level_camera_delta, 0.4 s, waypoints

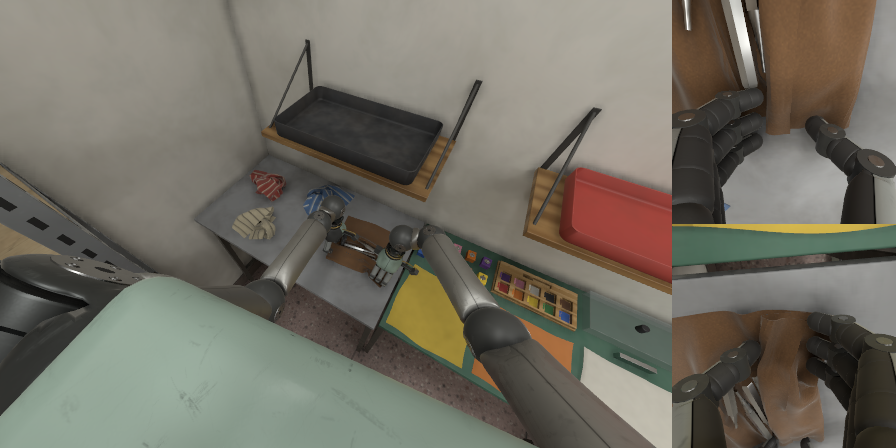R 167 825 372, -10 99 1, -51 -5 -86, 40, tips 0 -30 145, 23 29 146, 0 28 147, -23 27 147. L -8 824 486, 1 100 1, -51 1 -86, 37, tips 0 28 145, 23 -26 147, 0 -27 146, -23 -26 147. Base. Head 23 54. Camera 844, 0 82 58, 100 0 0

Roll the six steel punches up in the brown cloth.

R497500494500500500486t500508500i500492500m500492500r500492500 L504500503500500500486t500492500i500508500m500508500r500508500 B500500500 E499500
